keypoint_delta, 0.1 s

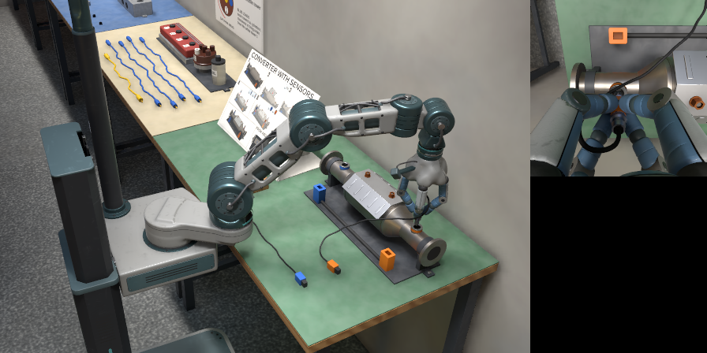R 391 943 1221, -1 100 0, 29 0 96, 11, tips 0 -14 158, 14 0 157, 0 16 158, -17 0 157. Base. Camera 1118, 0 57 82, 100 0 0

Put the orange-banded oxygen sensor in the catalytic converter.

R501512501506500511499500489t500512494i485500492m500482491r515500492 B500500500
